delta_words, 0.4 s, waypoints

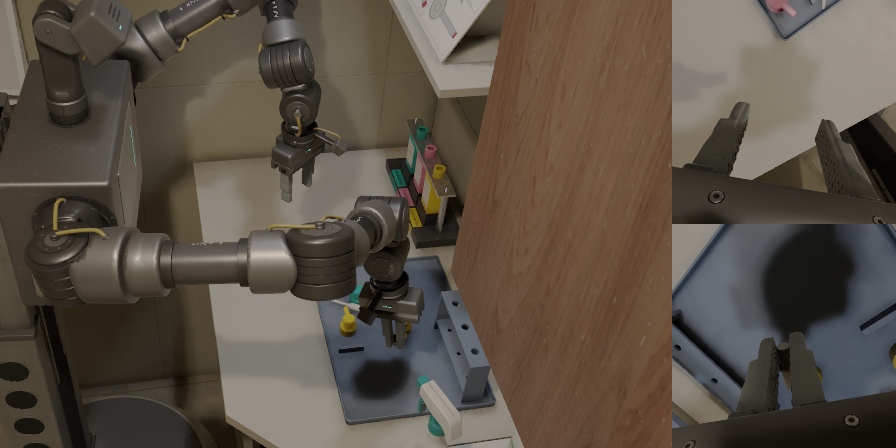R 187 1238 1053, 17 98 -10, -93 19 31, 11. L -11 1103 1324, 0 100 0, -59 0 -81, 54. Base. Camera 1327, 4 67 74, 100 -6 0

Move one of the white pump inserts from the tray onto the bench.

R left 80 up 14 away 40 tipnear 2 ccw 31 tipleft 6 close 3 L left 1 B500500500
